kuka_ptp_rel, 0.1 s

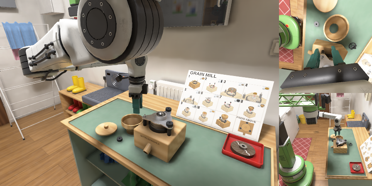R joints -97 76 99 121 -72 -88 42, 635 197 183, 1 0 -100, 92 40 1, 40. Torso joints 427. Camera 149 -194 516, 73 57 -38, 61 -79 -3

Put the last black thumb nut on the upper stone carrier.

PTP_REL {A1 -3.74, A2 -1.91, A3 0.58, A4 -0.48, A5 1.65, A6 -0.17, A7 -7.71}
